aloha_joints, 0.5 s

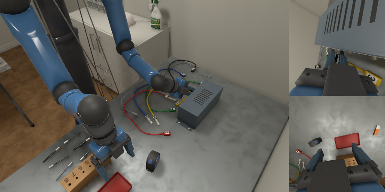R joints 11 31 94 0 -112 -6, 618 -316 989, 22 -4 -98, -7 -100 2, 94. L joints -18 11 80 -57 -77 9, 589 237 851, 49 70 -53, -2 -59 -80, 18. Torso joints 685. Base. Camera 868 -449 1553, -47 52 -71, 77 63 -5
[-0.321, 0.188, 1.401, -0.992, -1.337, 0.157, 0.19, 0.184, 0.534, 1.645, 0.000, -1.957, -0.113, 1.00, 0.685, 0.000, 0.000, 0.000]

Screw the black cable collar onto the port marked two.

[-0.392, 0.258, 1.106, -1.355, -1.382, 0.294, 0.34, 0.184, 0.534, 1.645, 0.001, -1.957, -0.113, 1.00, 0.685, 0.000, 0.000, 0.000]
